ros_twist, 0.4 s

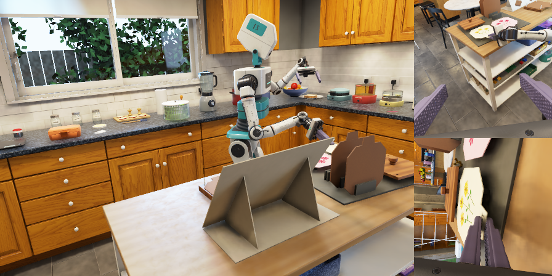R 547 -372 37, 62 -67 -41, -27 30 -91, 7. L 404 280 313, 28 -82 -50, -95 -30 -3, 128. Base. Camera 486 -1976 535, -37 89 -28, 93 37 -6

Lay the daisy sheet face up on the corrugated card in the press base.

right_twist: {linear: {x: -0.005, y: 0.004, z: 0.105}, angular: {x: 0.00, y: 0.00, z: 0.00}}
right_gripper: {position: 0.000}
left_twist: {linear: {x: 0.000, y: 0.000, z: 0.000}, angular: {x: 0.00, y: 0.00, z: 0.00}}
left_gripper: {position: 0.128}
cmd_vel: {linear: {x: 0.000, y: 0.000}, angular: {z: 0.000}}
